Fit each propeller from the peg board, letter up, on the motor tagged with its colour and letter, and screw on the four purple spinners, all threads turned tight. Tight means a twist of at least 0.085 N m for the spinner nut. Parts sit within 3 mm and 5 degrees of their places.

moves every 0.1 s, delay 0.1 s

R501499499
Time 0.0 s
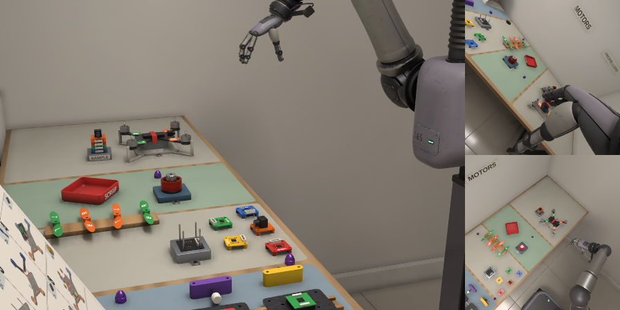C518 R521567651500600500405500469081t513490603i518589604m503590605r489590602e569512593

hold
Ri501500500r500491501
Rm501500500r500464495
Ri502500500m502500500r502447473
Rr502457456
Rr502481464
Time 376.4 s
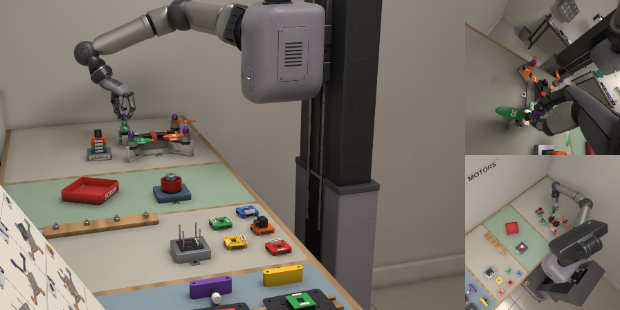C518 R422612678500600500595500469010t513527604i520550605m505550605r492535549e466542694

Rt501510497i499494498m500495497
Rt500507498i499496499m500496498
Rt500505499i499497499m500497499
Rt500504499m500498499r500500501
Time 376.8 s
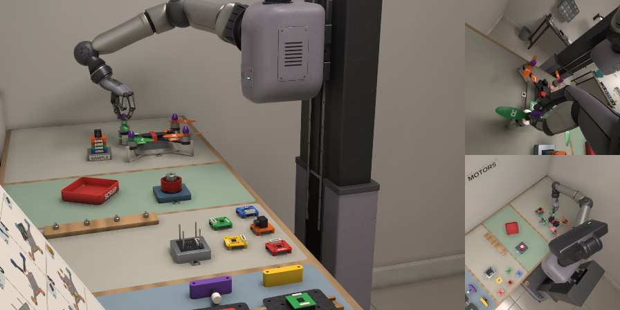C518 R422612678500600500595500469011t513527604i520550605m505550605r492536548e466540694

Rt500504499i500497499
Rt500504499i500498499r500499502
Rr500499502
R501500499
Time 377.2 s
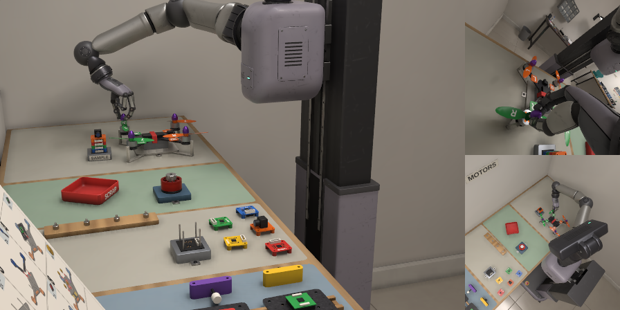C518 R422612678500600500595500469012t512526605i520550605m505550605r492536549e466540694

R501501499t501507498i499497499m500497499
R502503499t501509498i499496499m500496499r500500499
R502504500r500501498
R501504500t501509497i499495499m500495498
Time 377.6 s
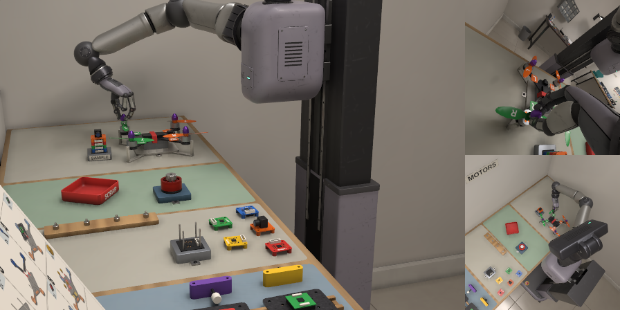C518 R423612678500600500595500469011t513527604i520551605m505550606r492535550e466540694

R501503500t500508498i499496499m500496498r500501498
R500502499500505500500t500505498
R501502499500514500500t500505499i499497499m500497499r500500501
R501501499500530500500t500504499i500498499m500498499r500499502
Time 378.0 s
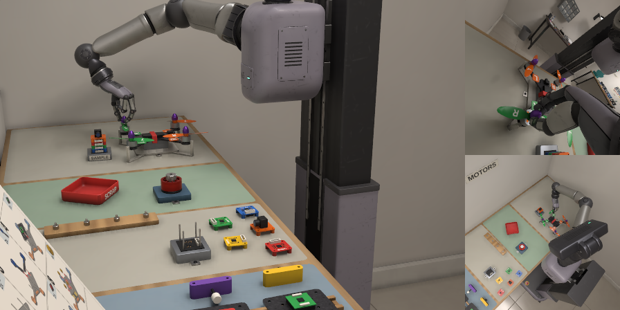C518 R423614679500600500595500468011t513526604i520550605m505550605r492536547e466540694

R501501499500548500500t501506498
R500500499500563500500t501507498m500497499
R501500499500571500500t502509498i499497500
R501500499499575500500t502512497i499495499m500494498r500500499
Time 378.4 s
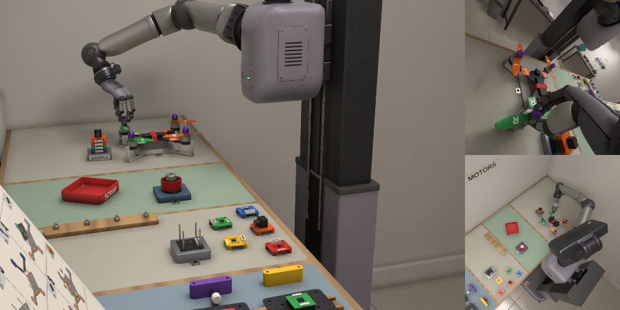C518 R423614679500600501573501432011t512526604i520550605m505550605r492535549e471542698

R501500499499576500500t502514496i499493498m500493497r500501498
R501500499499576500500t502512496i499495498m500494497
R501500499499576500500t502509498i499497499m500496498
R501500499499576500500t502507498i499498499m500497499
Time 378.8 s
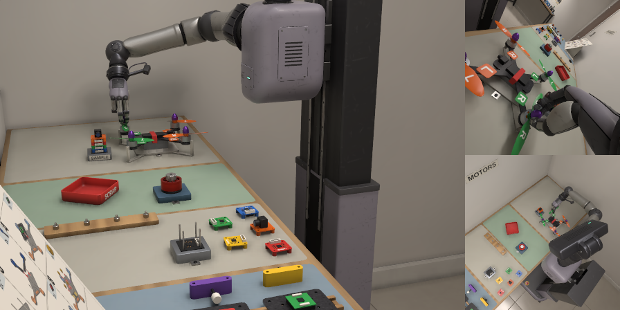C518 R423614679500600501501501400010t512527604i520549605m505550605r492536548e491554707

R501500499500575501500t503507498
R501499499500573501500t503506498i500499499r500499501
R501499499500569501500t503508498i499498500e538506499
R501500499500566501500t503511497i499495499m499494498
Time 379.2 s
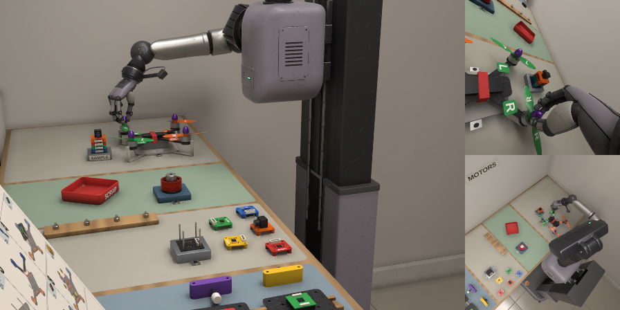C518 R423614679502600501428502431011t512527604i520550605m505551605r492536548e509561708

R501500498500566502500t503515495i498492498m499491496r500501500e513513496
R501500498500567502500t503513496r500501499
R500499498501571502500t503511496m500492497
R500499498501574502500t502510497i499493497m500493497
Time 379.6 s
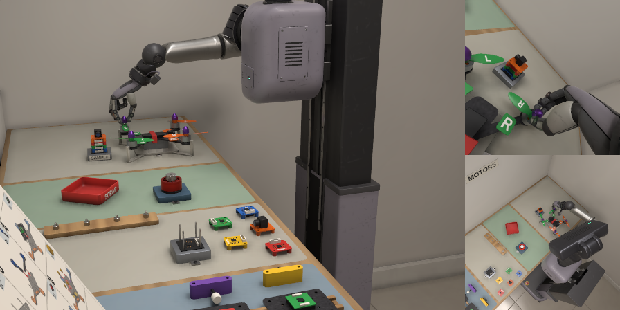C518 R423614679502600500400502495010t512528604i520551606m504551605r492536548e515564707

R500500498501576501500
R500500498501576501500t502509497
R500499498502576501500t503511496i499492497m500491496
R501499500503577500500t504515495i498490497m500488496
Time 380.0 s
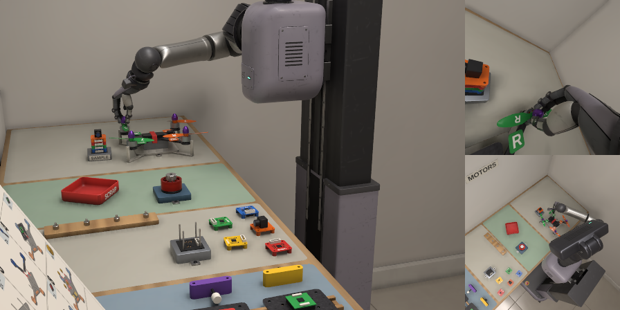C518 R423615678501600497427503568010t512529604i520551605m504552605r492536547e501562708

R501498501504577500500t504517494i498488496m500486495
R501498501504576499500t504518493i498487495m500486494
R500498500503559499500t503517494i498488496m500490496
R500498499502536500500t501514495i497491497m501493497
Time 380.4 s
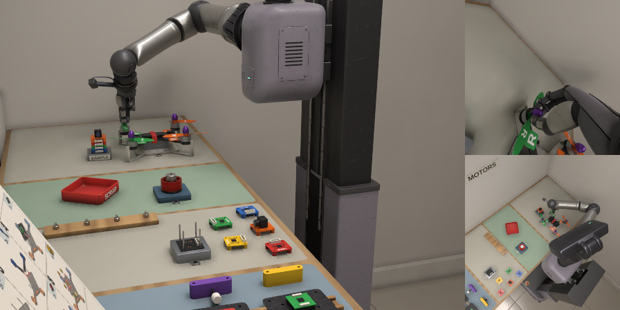C518 R423615678500600498500502600008t514529604i521551605m504549605r492536547e476542701

Rt501511497i497492498m501495498
Rt501508498i498494498m501496498
Rt500504499i499496499m500498499
R500499499t500503499m500499499r500500501
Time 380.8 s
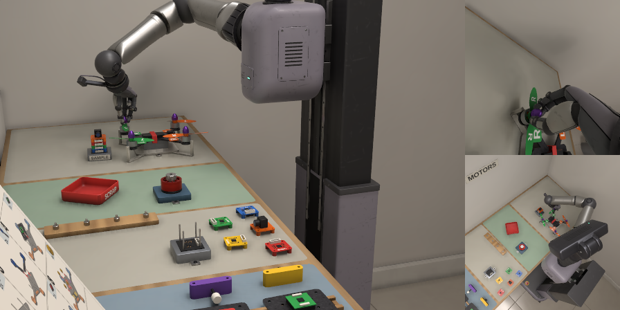C518 R423614678499600500531501595010t513527604i520551606m505550605r492536547e469537696

Rr500499502
Rt500502499i499496499
Rt500503499r500499502
Rt501505499m500497499
Rt501506499i499496499
Rt500502500i500498500m500499500
Rt500499500i500501500m500501500r500500499
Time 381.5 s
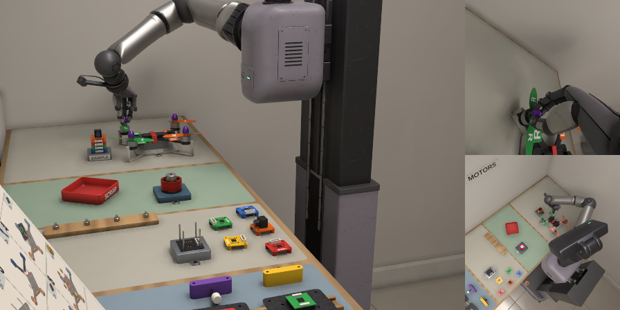C518 R423614678499600500530500595012t513527604i520551606m505551606r492535550e469537696

R500499499500495500500t500498500i500502500m500502500
R500499499500489500500t500496500i500503500m500503500
R501500500500470500500
R501500500500449500500t500499500
R501501498500433500500i500502500m500502500r500500502e564562533
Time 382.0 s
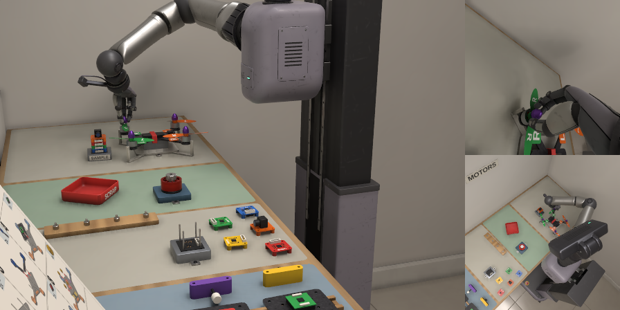C518 R423614679500600500519500598018t513523604i520554606m505554606r492535549e471538698

R501500497500426500500i499501499r500499504e580578528
R501499497500424501500m500501499r500499505
R501497501502422502500
R501497503502421503500
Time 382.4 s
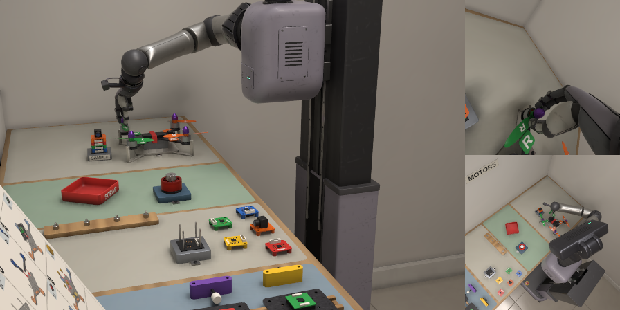C518 R423615678501600497447504585020t513524604i520556605m505557606r492534553e493558707

R502497504503421503500
R501497503502423503500e542497501
R500497502501427503500
R498497501500431503500
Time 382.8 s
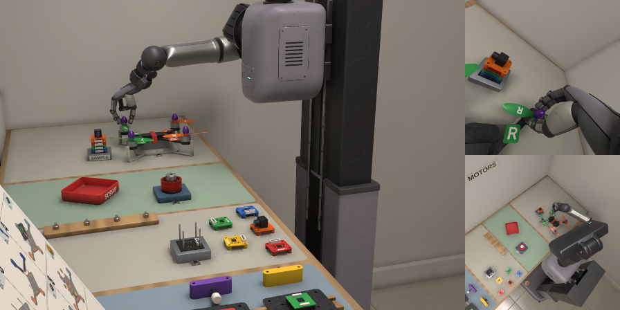C518 R424615678503600499401503516020t513524604i520556605m505556605r492534554e514565707

R498497501500433503500m501498500e491490503
R498497500500434503500
R498498499499431502500m500499500
R499498498499426501500
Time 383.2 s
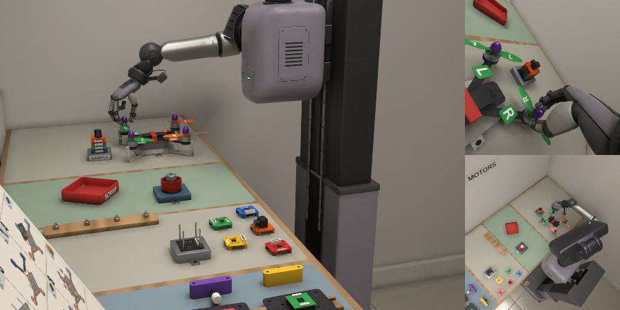C518 R423615679502600501416502446020t513524604i520556605m506555605r492534554e513562708

R499498497498422501500
R499497497498419501500
R499497498498418501500
R499496499498418501500
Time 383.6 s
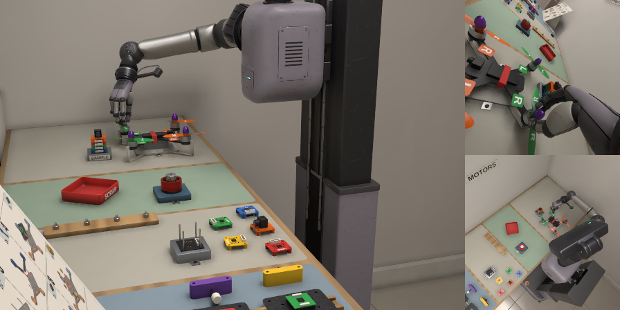C518 R423615679501600501482501402019t513524604i520556605m505555605r492534554e496556708

R499497499499418501500t500499500m500501500r500500501
R499497499499418500500
R499498498499431500500
R500498498499454499500
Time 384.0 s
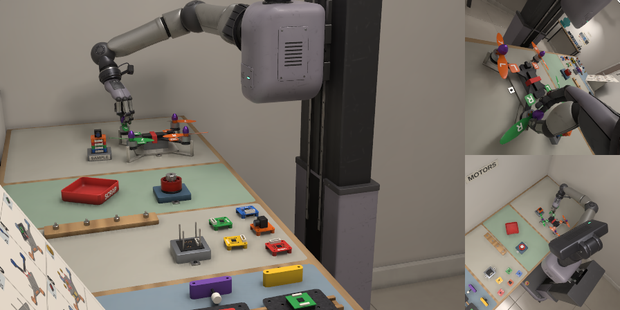C518 R423615679499600501565501424020t513523604i520556605m505556605r492534555e474543699

hold
hold
hold
hold
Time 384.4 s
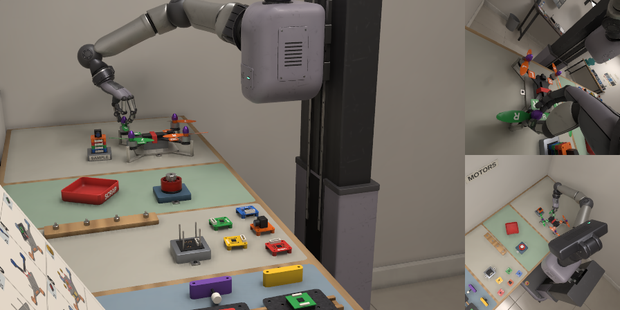C518 R423614679500600500589500455021t513523604i520556605m505556605r492534555e467540694

hold
Rt500505500i500496500m500495500
R499499499500501500500
R499499499500504500500i500496500
R500500499500511500500t500503499i500500499m500500499
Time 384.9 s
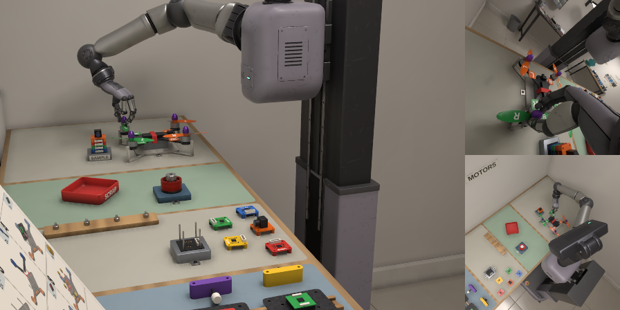C518 R423614679500600500589500455015t513525605i520553605m505553605r492534555e466540694

R501500499501529501500t500506498i500499499m500498498r500500498
R501500499501549501500t501510497i499497499m500496498
R501499499500564500500i499496499r500500497
R502499499499572500500i499495499m500496499
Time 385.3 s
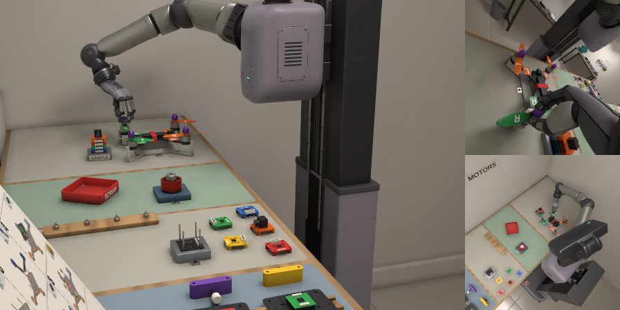C518 R422615679499600501576501435012t512528604i520553605m505552604r492534554e470541697

R502499499499574500500m500495499r500500498
R501499498499575500500r500500498e571550522
R501499498499575500500t502509497r500500498
R501499499499576500500
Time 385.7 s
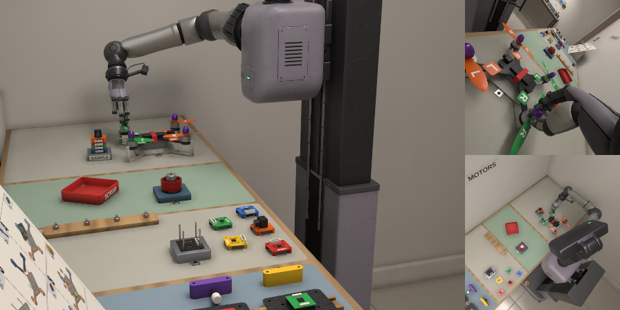C518 R423615679500600501508501400011t512527604i519551605m506551605r492534551e489553706

R501499499499575500500t502511497r500500498
R501499500500574501500
R501499499500571501500e541507499
R501499499500568501500t503510497r500501498e529509497
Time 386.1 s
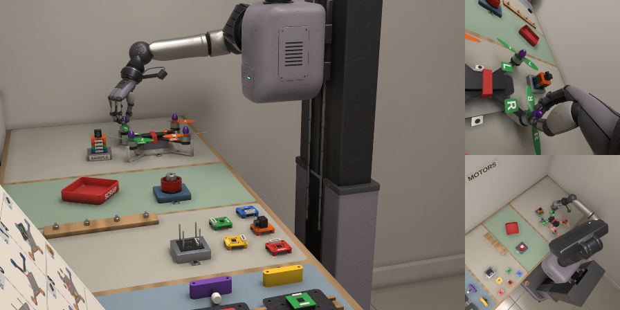C518 R423615679501600501433501426011t512528604i519551605m506551605r492534549e509562708

R500499498500567501500
R500500498500568502500
R500499498500571502500
R499499498501574502500t503508498i500495499m499494498r499501500e469507499
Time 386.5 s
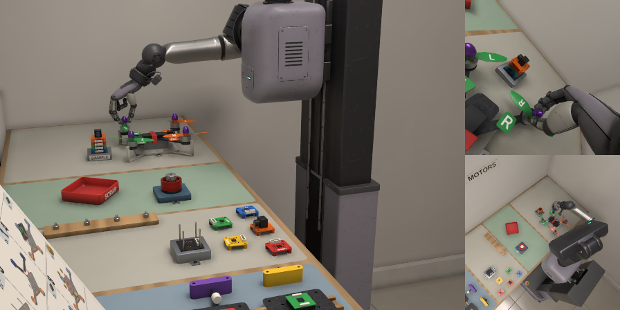C518 R423615679502600500401502490011t512528604i519552605m506552605r492535547e515565707

R499499498501575501500
R499500498501576501500
R499500498502575500500
R500499500503574500500
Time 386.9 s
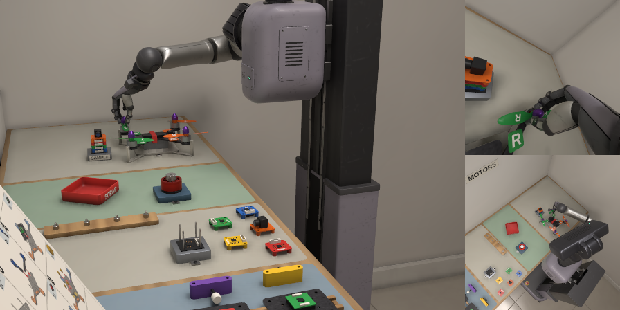C518 R423615678501600497423503564011t512529604i520552605m505553605r491536547e503565707

R501498503504574499500
R502497504504576499500m500491497
R502497503504567499500t500505499m500489496
R502497500503545500500t498506498m500491496
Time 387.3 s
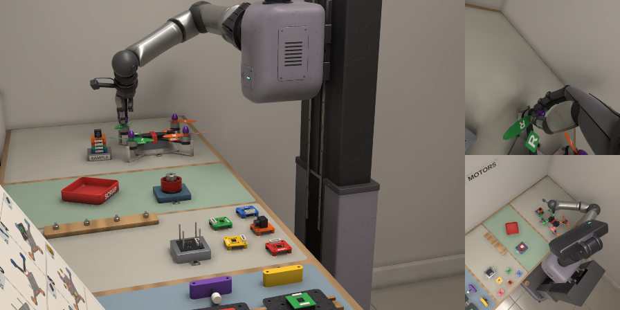C518 R422615678500600497491503600009t516530604i520550605m505553606r491536547e477542701

R502497499502523500500m500493497
Ri499498499
hold
hold
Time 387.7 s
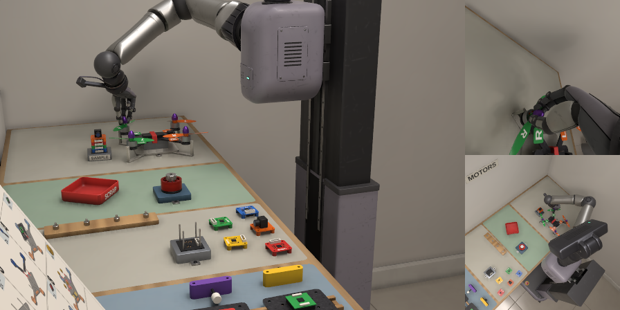C518 R422615679499600500530500595010t516528604i520550605m505552605r491536547e468534695

hold
R502498499t498504498i500498499m500496498
Rt500501500i500499500m500499500
R502498499500494500500t500499500i500501500m500501500
R502498499500485500500t500497500i500503500m500503500e509507508
R502498500500468500500i500503500
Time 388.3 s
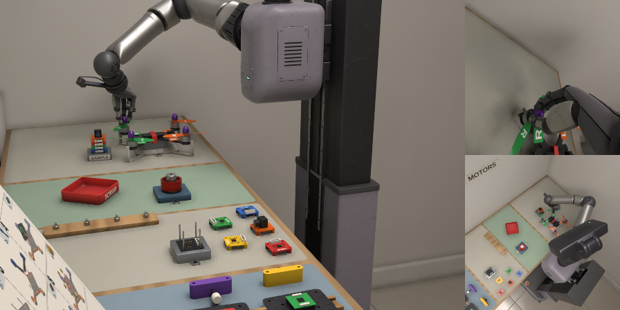C518 R422615678500600500530500595012t516528604i520551605m505553606r491536547e468534695

R502499501500452500500
R501500498500441500500t500499500e558564534
R501500496500437500500e571581529
R501500496500436501500e578580519
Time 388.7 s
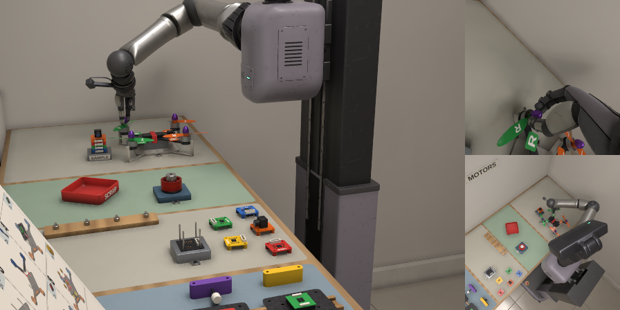C518 R423615679500600499488501599018t516524604i520554605m505556606r491536547e478543702

R501498500501432502500t499499500r500499502e581563509
R501497503502426502500
R501497504503423502500m500498499
R501497504503422503500e554505500
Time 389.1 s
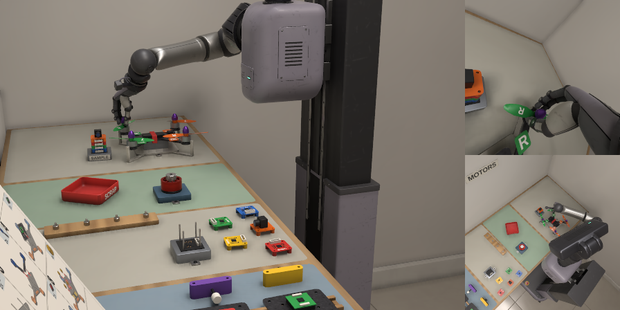C518 R423615677502600497424503565019t515524604i520554605m505557606r491535549e502565707

R501497503502425503500e534494501
R499497502501429503500
R498497501500432503500
R498497500500433502500e484491503
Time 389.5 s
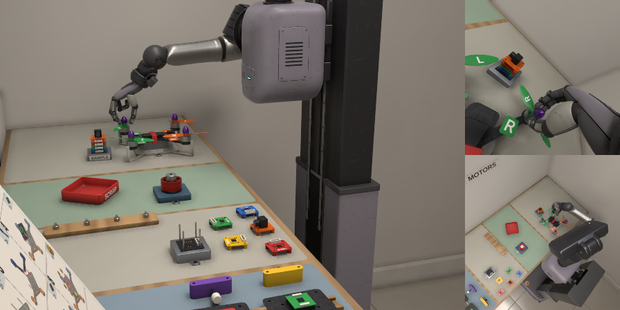C518 R424615678502600500401502489019t515524604i520555605m505556605r491535549e516564707

R498498499499433502500
R498498498499429501500
R499498498498424501500
R499497498498420501500
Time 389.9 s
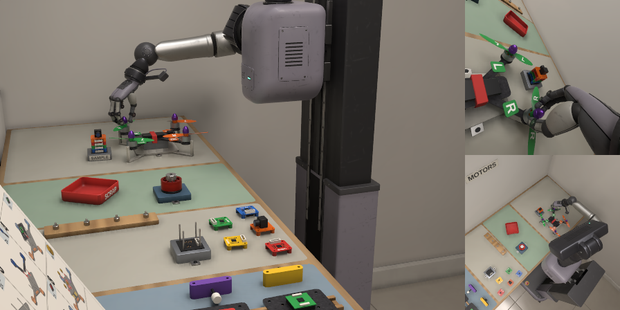C518 R423615679502600501433502426019t515524604i520555605m505556605r491535549e509562708

R499497498498418501500t499500500r500500502
R498496498498418501500t498500500i500501500r501499504
R498496499499418501500r501499504
R499497499499418500500r500499504
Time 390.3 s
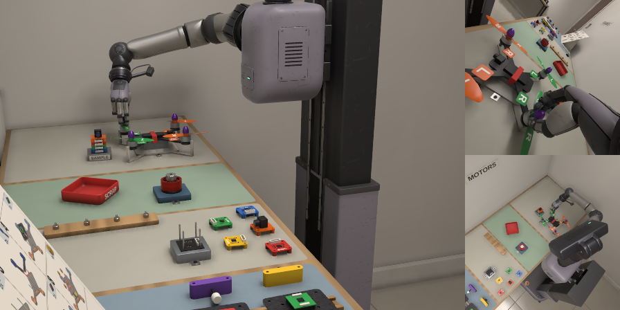C518 R423615679501600501513501401019t514524604i520555605m505556605r491534551e487551706

R499498498499421500500t499499500
R500498498499440499500r500500502
R500498498499464499500
hold
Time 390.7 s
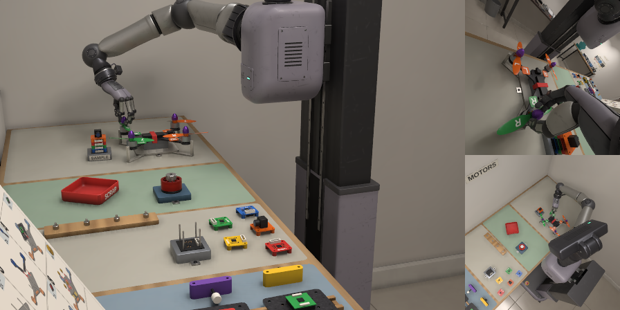C518 R423615679500600501582501443020t513523604i520555605m505556605r491533555e468541696

hold
hold
hold
Rt500502500i500498500m500497500
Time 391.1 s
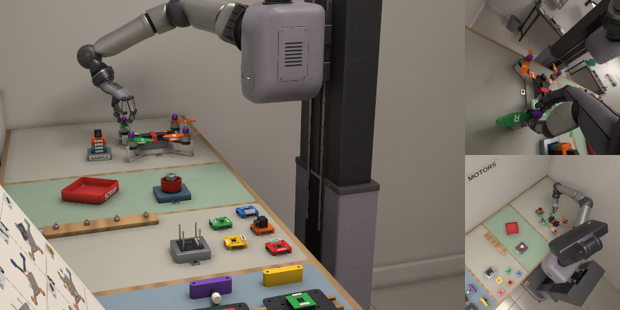C518 R423615679500600500590500456020t513523604i520555605m505556605r492534555e466540694

R501500499500501501500t500504500i500496500m500495500
R501499500500504501500
R501499500500511501500t499500500i500501500m501500500
R501499500500529500500t500503499i499500500m500499499r500500499
R501500500500549500500t501508498i499497499m500497498r500500498
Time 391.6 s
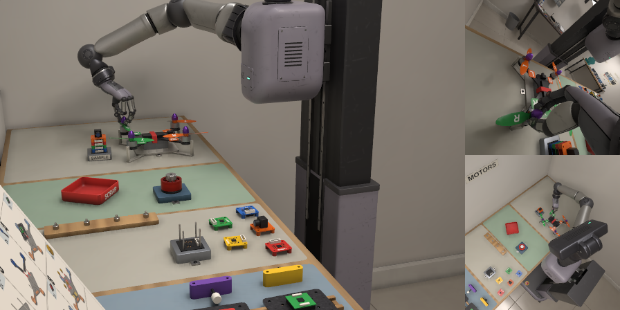C518 R423615679499600500588500452014t513525604i520553605m505552605r492534555e467540695

R501500500500564500500t501509498i499495499m500495499r500500497
R501499499500571500500t501506499i500497499m500497499
R501499499499574500500t501506498i500497499m500495498r500500498e567546529
R501500498499575500500t502507498i499496499r500500498
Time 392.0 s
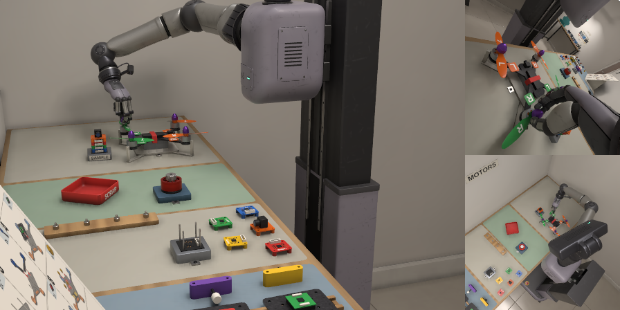C518 R423615679499600501547501412012t512527604i520552605m506552605r492534553e478545702

R501499499499576500500t502509497m499495498r500500498
R501499499499576501500r500500498
R501499500499575501500r500500498
R501499500499574501500i500497499r500500498
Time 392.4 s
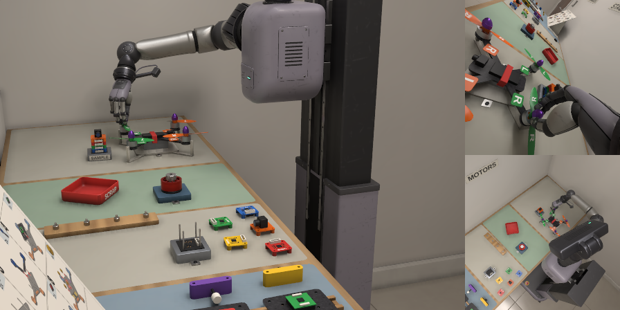C518 R423615679501600501468501405011t512527604i519551605m505551604r492534550e500560708

R501498499500571501500e542507499
R501499499500568501500e530509497
R500499498500568502500r500501499
R500499498500569502500
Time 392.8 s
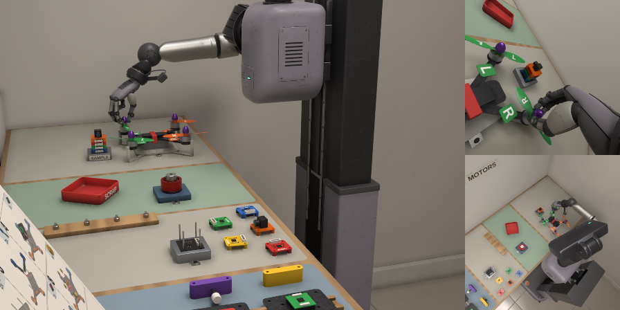C518 R423615679502600501411502455011t512528603i520552605m505552605r492534549e514563708

R500499498500571502500e488512497
R499499499501574502500
R499499498501575502500t502506499i499495499m500494498r500501499
R499499498502576502500e435481499
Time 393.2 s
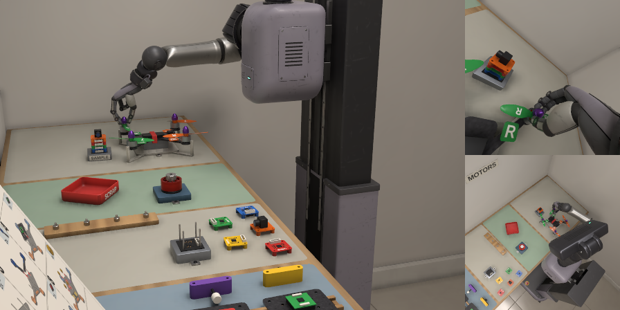C518 R423615678502600499404502528011t512529603i520552605m505552605r492535548e512567707

R499499499502572501500
R500498499503565500500
R501497502503559500500
R502497504503561500500r500501500e430415471
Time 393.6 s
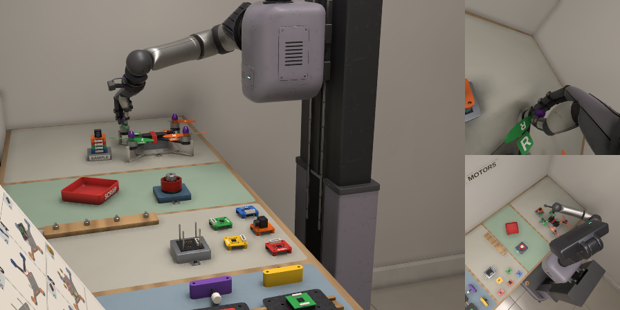C518 R422615678500600497451503587010t512530604i520551605m505555605r492536547e491558706

R502497504503566500500e437431462
R502497501502557500500t500506498m500491497e453459466
R501498498502538500500t499508497i499498499m500495498
R502498498t499509497
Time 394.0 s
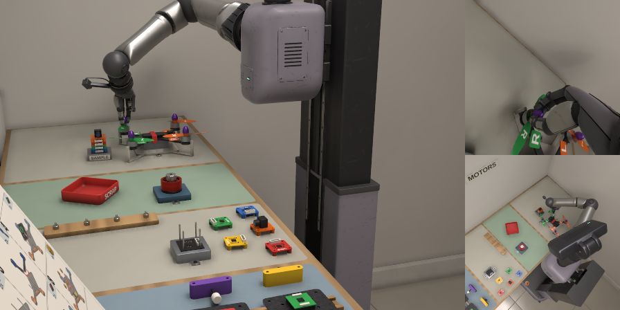C518 R422615679500600499515501599011t514527604i520550605m505551605r492536547e471536697

Rt499507498
Rt498505498i500499499m501497498
Rt498506498i500498499m501496498
Rt498507498i500497499
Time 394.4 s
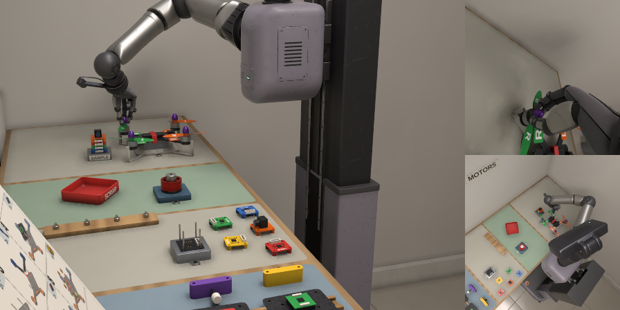C518 R423615679499600500531500595011t514527604i520552605m505551605r492537547e468534694

R501498499t499503499i500498499m500498499
Rt500500501i499500500m499500500
R501498499500496500500t500498500i499502500m499501500
R501498499500490500500t500498500i500503500m499502500
R501499500500478500500i500502500m500502500
R501499500500464500500e525516520
